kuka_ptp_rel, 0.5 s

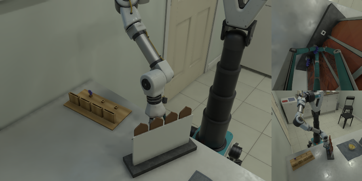R joints 73 35 -122 97 61 -38 16, 539 -97 819, 12 22 -97, 46 85 26, 2, tips 0 -11 199, 4 4 199, -5 4 199. Torso joints 544. Base. Camera 1206 256 1682, -65 -46 -61, -57 82 -1

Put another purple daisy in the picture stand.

PTP_REL {A1 -1.47, A2 3.99, A3 1.24, A4 2.19, A5 -3.57, A6 4.23, A7 0.04}
GRIP(38.0)
SET_thumb({thumb_x 0.0, thumb_y -23.1, thumb_z 4.1})
SET_index({index_x 26.6, index_y 15.8, index_z 5.9})
SET_middle({middle_x -26.9, middle_y 15.8, middle_z 5.9})
